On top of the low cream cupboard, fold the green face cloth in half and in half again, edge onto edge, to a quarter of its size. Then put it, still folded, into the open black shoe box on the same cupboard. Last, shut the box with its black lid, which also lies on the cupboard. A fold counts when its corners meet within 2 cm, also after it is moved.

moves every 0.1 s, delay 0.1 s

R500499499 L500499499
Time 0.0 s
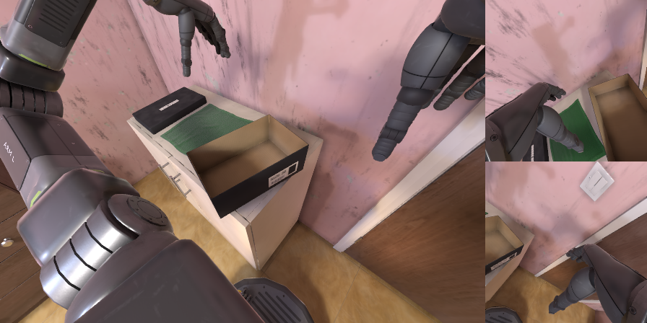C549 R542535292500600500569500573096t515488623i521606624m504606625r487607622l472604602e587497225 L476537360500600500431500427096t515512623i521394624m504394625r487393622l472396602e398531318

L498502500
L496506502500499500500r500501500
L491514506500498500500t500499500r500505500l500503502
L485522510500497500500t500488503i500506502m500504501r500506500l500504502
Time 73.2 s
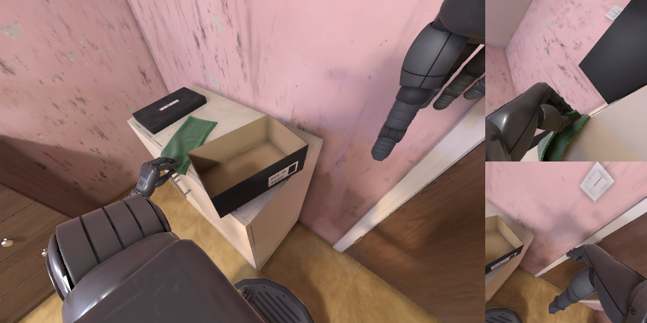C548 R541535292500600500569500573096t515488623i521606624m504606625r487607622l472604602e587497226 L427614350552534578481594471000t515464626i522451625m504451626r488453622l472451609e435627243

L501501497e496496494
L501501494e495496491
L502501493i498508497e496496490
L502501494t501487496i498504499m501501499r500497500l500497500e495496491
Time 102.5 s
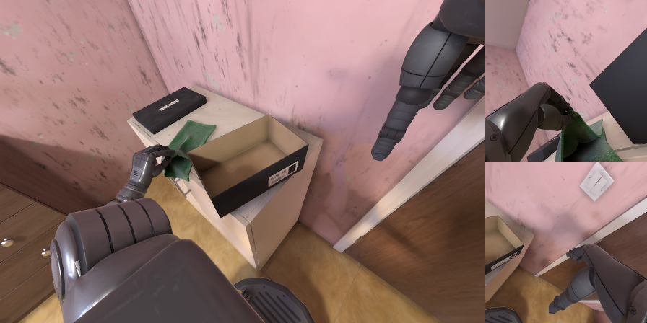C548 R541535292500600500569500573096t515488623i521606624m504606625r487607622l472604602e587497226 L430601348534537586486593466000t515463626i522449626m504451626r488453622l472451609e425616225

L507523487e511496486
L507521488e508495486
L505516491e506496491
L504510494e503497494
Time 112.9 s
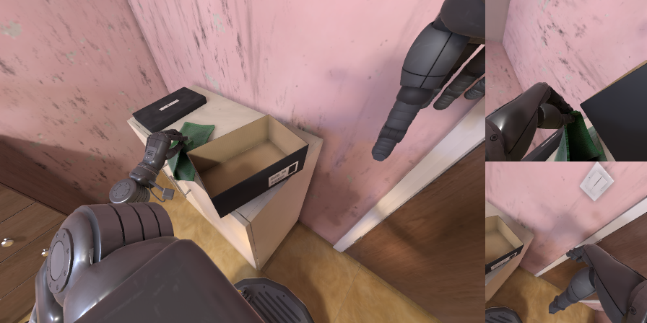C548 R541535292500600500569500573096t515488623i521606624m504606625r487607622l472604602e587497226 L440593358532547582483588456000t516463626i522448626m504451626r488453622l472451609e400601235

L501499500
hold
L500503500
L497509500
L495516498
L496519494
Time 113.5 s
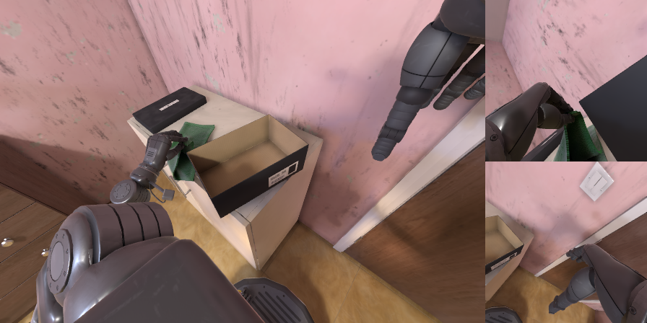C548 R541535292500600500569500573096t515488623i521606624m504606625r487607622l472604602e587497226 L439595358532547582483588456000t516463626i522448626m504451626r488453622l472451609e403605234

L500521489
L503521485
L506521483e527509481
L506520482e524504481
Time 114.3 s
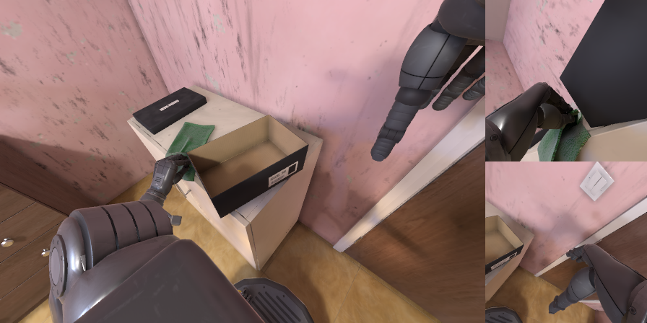C548 R541535292500600500569500573096t515488623i521606624m504606625r487607622l472604602e587497226 L441612347532547582483588456000t516463626i522448626m504451626r488453622l472451609e422610220

L500507485e504491486
L500505487e503492489
L500503490e502494492
hold
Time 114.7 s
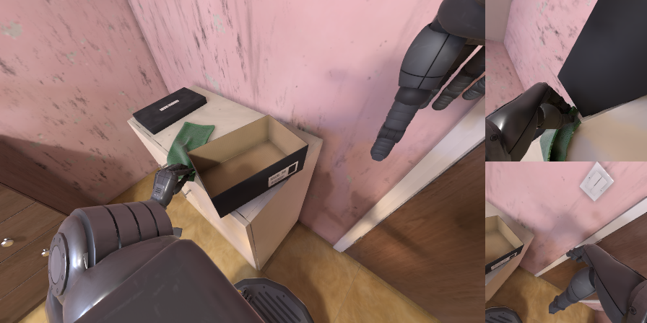C548 R541535292500600500569500573096t515488623i521606624m504606625r487607622l472604602e587497226 L441615341532547582483588456000t516463626i522448626m504451626r488453622l472451609e424608215

hold
hold
hold
hold
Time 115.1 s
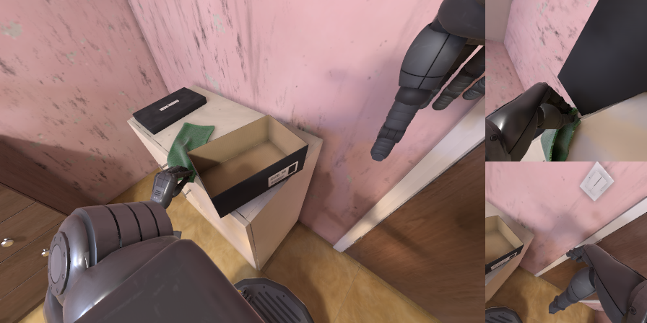C548 R541535292500600500569500573096t515488623i521606624m504606625r487607622l472604602e587497226 L441615340532547582483588456000t516463626i522448626m504451626r488453622l472451609e424607215

hold
hold
L501499500501501500500t500483494i498508497m500504497r500499500
L500499500503503499500t500487496i499505498m500502498r500497500l500498500e497501503
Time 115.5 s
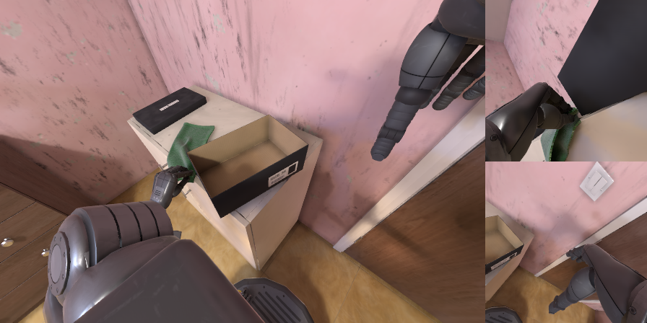C548 R541535292500600500569500573096t515488623i521606624m504606625r487607622l472604602e587497226 L441615340533547582483588456000t516463626i522448626m504451626r488453622l472451609e424607215

L500498500504504498500t499498498i499496500m500494499r500492500l499492500
L501498500504505498500t500495498i500498500m500497499r500495500l500496500e493501505
L502498498503506499500t500500498i500493499m501491500r500492500l500493500
L503499495502508500500t500496498i500496499m500497500r500498500l501498500e485493503
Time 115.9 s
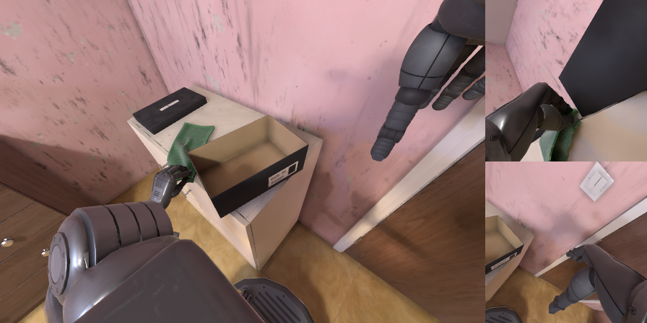C548 R541535292500600500569500573096t515488623i521606624m504606625r487607622l472604602e587497226 L441615340539542582483591462001t515463625i521448626m504448625r488447622l472445609e421607217

L505498491501508500500t500502498i500491496m500493500r500494500l500493500e484489501
L506499488500508500500t500502499i500494498m500499500r500498500l501497500e486487498
L508499486500505500500t500507500i500493500m500494500r500493500l500493500e491487493
L509498485t500506501i500497502e496486489
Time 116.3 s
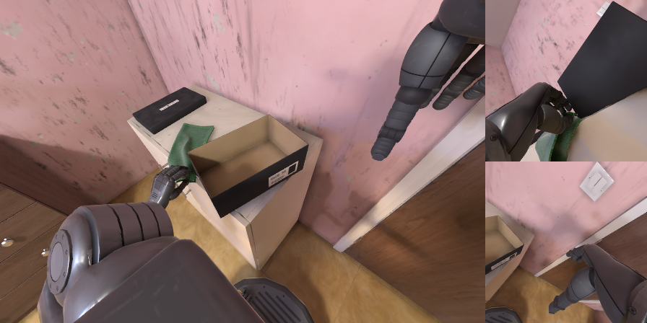C548 R541535292500600500569500573096t515488623i521606624m504606625r487607622l472604602e587497226 L443615336547541578479591465008t515464623i521439623m504442625r488442622l472440609e416603216

L506494483t500506501i500498502m500495500r500494500l500494500e497483486
L500488483t500505501i500498501m500496501r500496500l500496500e497480484
L494481488496500502500t500505500i500497500m500495500r500495500l500495500e488474488
L491475496492500505500t500502500i500498500m500498500r500498500l500498500e479468493
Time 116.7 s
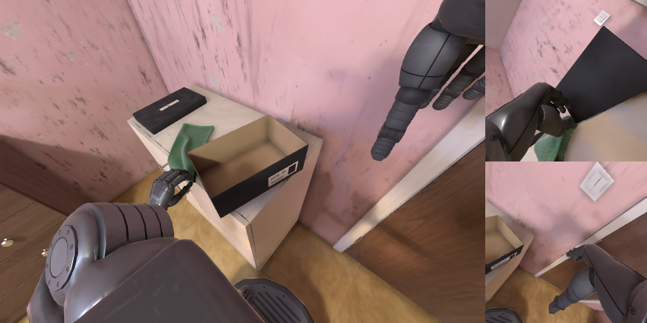C548 R541535292500600500569500573096t515488623i521606624m504606625r487607622l472604602e587497226 L444612330547541578478591465020t515471624i521436626m504436625r488435622l472433609e414595211

L491473503489501507500t500504500i500496500m500495500r500495500l500495500e471465500
L492476505490500506500r500497500e471465503
L496485504494500504500i500497500m500497500l500497500e483479503
Le494492502
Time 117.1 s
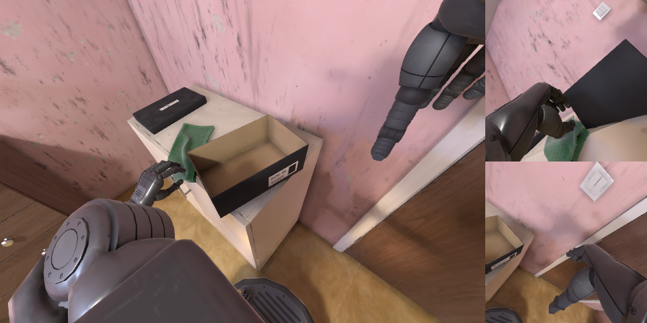C548 R541535292500600500569500573096t515488623i521606624m504606625r487607622l472604602e587497226 L440602330544555571471583453028t514475624i521432625m504431625r488431622l472428609e404582211

hold
hold
hold
L499497503499502501500t501501500i500499500m500499500r500499500
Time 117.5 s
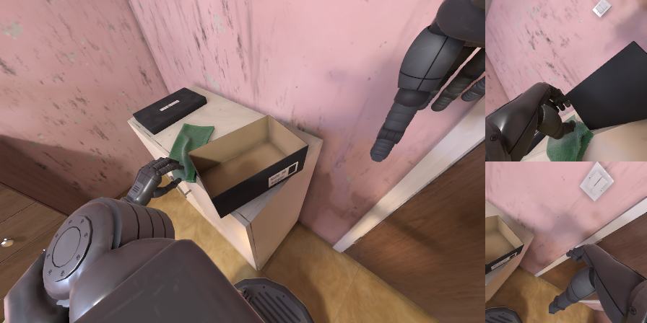C548 R542535292500600500569500573096t515488623i521606624m504606625r487607622l472604602e587497226 L440602330543556571470583453029t514475624i521431625m504431625r488430622l472428609e404582211

L496494507497504502500t501502500i500498500m500498500r500498500l500498500e484491512
L492491513495508504500t500503500i500497500m500497500r500497500l500497500e471482524
L490488518493511506500i500498500m500498500r500498500l500498500e465477531
L489486522492514508500t500504500i500497500m500497500r500497500l500497500e465481539
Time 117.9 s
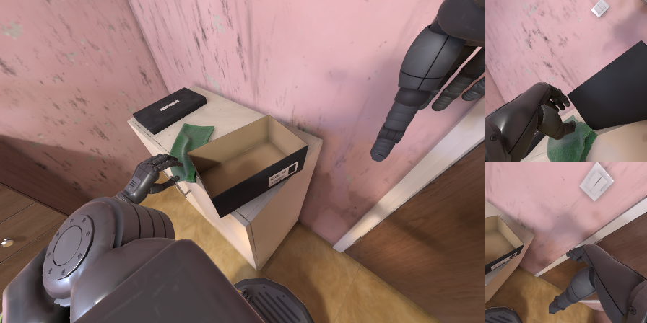C548 R541535292500600500569500573096t515488623i521606624m504606625r487607622l472604602e587497226 L437600334547561564464579451034t515477624i521429625m504428625r488428622l472426609e394576220

L488485524491514508500t500502500i500498500m500498500e472491541
L488485525490513509500t500504500i500496500m500496500r500496500l500496500e475493543
L490487526490510509500e479494544
L494490531489505509500t500503500e481492544
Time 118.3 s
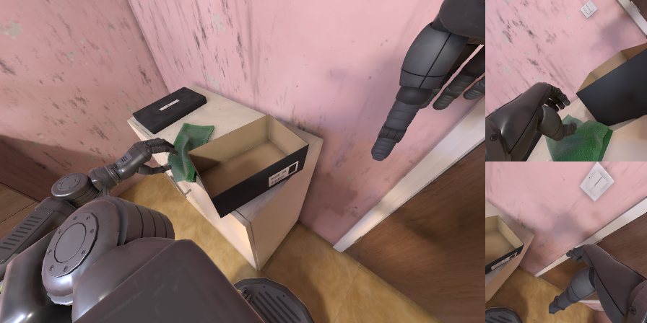C548 R542535292500600500569500573096t515488623i521606624m504606625r487607622l472604602e587497226 L432595343549574546445567450040t515480624i521425626m504425625r487425622l472423609e383572237

L499494536488499510500e484493545
L503496541488494511500e486491547
L504498543488491511500e490492551
L505499544488490511500e493491554
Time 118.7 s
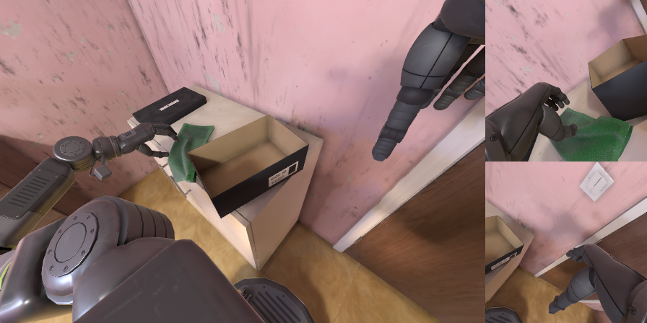C548 R542535292500600500569500573096t515488623i521606624m504606625r487607622l472604602e587497226 L431594357537586534438550440044t515482624i521424626m504424625r487424622l472422609e378569256

L505500543488490512500e496489554
L505499544489490512500e500490556
L506502542489489511500e504491555
L507505540490488509500e508498551
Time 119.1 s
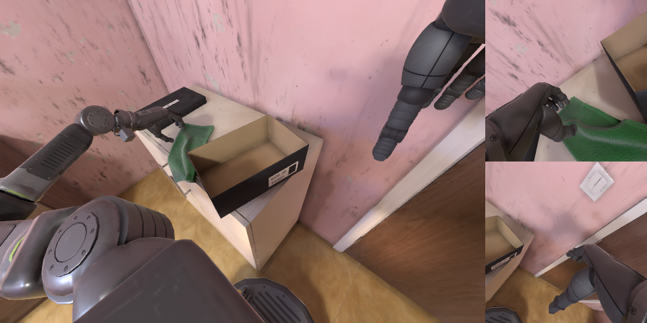C548 R542535292500600500569500573096t515488623i521606624m504606625r487607622l472604602e587497225 L432594374519596522441529425044t515483624i521424626m504424625r487424622l472422609e378564278

L508510536490486507500e511501548
Re499500501 L508513534491484505500e514504543
L509515531492484504500e515504538
L510517530492483504500e517504538
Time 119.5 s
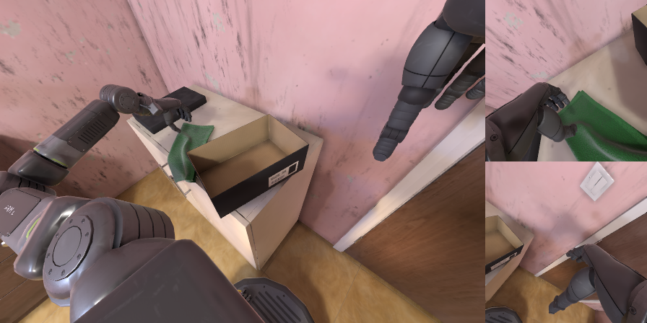C549 R542535292500600500569500573096t515488623i521606624m504606625r487607622l472604602e587497225 L434598388508599511455513412044t515483624i521424626m504424625r487423622l472422609e383565296

L510517529492483504500e518499537
L509516529493484504500e520496537
L508513527494486503500
L506510521495489502500
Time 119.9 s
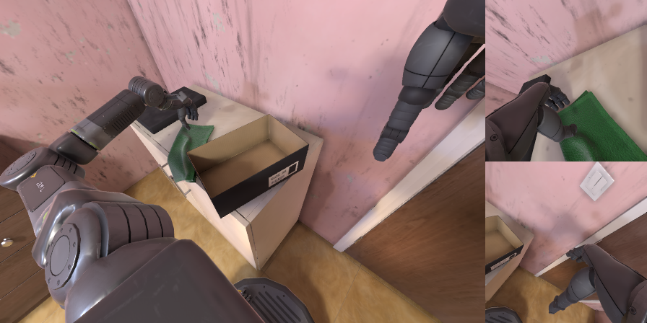C549 R542535292500600500569500573096t515488623i521606624m504606625r487607622l472604602e587497225 L437605400501600501476501403044t515483624i521424626m504424625r487423622l472422609e390563311

L504507513497492502500
L502503505
L501500501
hold
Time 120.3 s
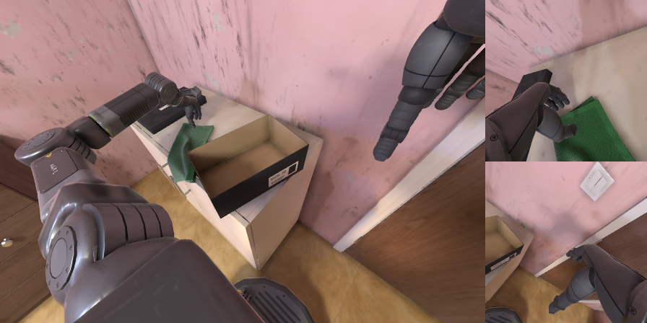C549 R542535292500600500569500573096t515488623i521606624m504606625r487607622l472604602e587497225 L439608405499600497485497401044t515483624i521424626m504424625r487423622l472422609e393560315

L500498499500500500500
hold
L500501499
L501506498
L500512498
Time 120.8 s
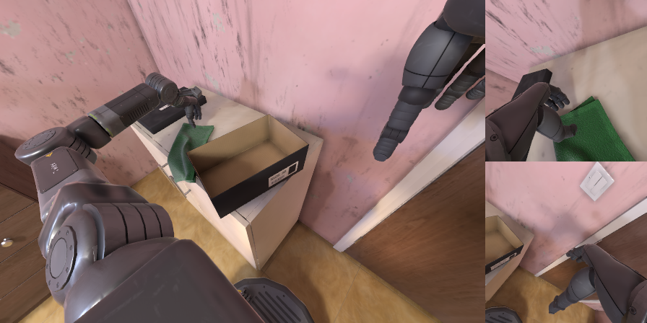C549 R542535292500600500569500573096t515488623i521606624m504606625r487607622l472604602e587497225 L439609405499600497485497401044t515483624i521424626m504424625r487423622l472422609e393560315

L500517498
L500516498e501505500
L501512499
L501505499
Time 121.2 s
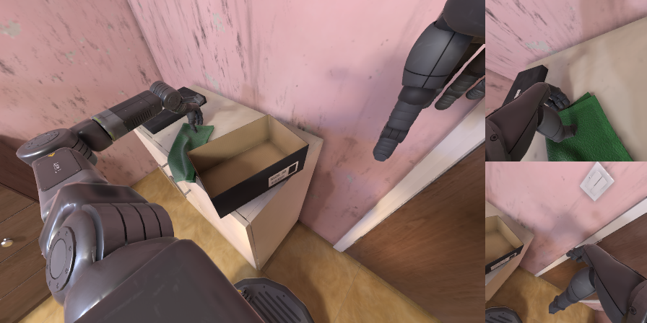C549 R542535292500600500569500573096t515488623i521606624m504606625r487607622l472604602e587497225 L439616405499600497485497401044t515483624i521424626m504424625r487423622l472422609e394561315

L500502499
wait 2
Lt501497500i500503500m500503500r500502500l500502500
Lt501493500m500502500r500506500l500506500
Lt501497500m500502500r500502500l500502500
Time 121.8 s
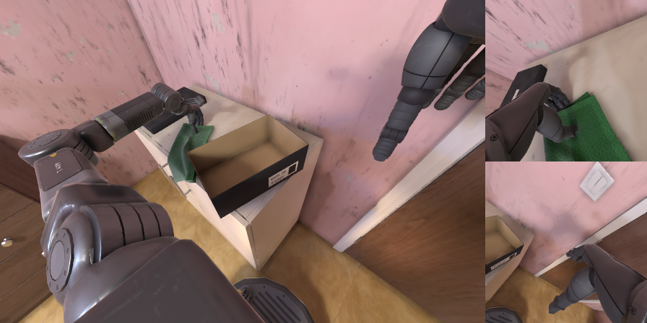C549 R542535292500600500569500573096t515488623i521606624m504606625r487607622l472604602e587497225 L439616405499600497485497401043t515483624i521425626m504425625r487424622l472423609e394561316

Lt501493499i500503499m500501499r500505500l501505500
Lt501486497i500507498m500504499r500504500l501504500
Lt502476494i500512497m500506498
Lt502474492i499513497m500507498r500503500
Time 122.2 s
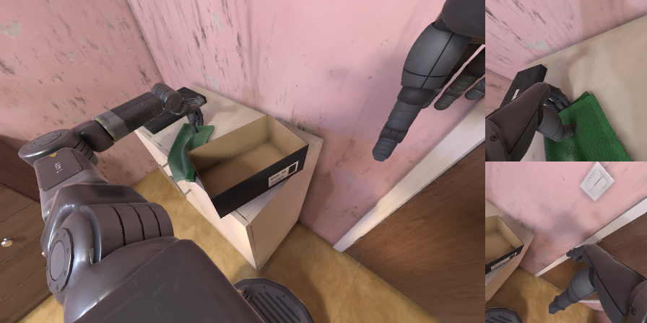C549 R542535292500600500569500573096t515488623i521606624m504606625r487607622l472604602e587497225 L439616405499600497485496401030t515474623i521431624m504428624r487430622l473429609e394561316

Lt502480494i499511498m500507499r500503500l500503500
Li500508499m500506500r500504500l500504500
Lt501493498i500507499r500504500l500505500
Lt501493498m500504500r500505500l500505500
